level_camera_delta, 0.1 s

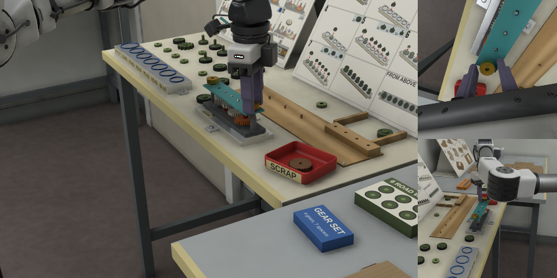R 57 430 1048, 0 100 0, 42 0 91, 34. Camera 508, -2 43 90, 100 6 0

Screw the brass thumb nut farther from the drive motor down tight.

R500500500500447500500
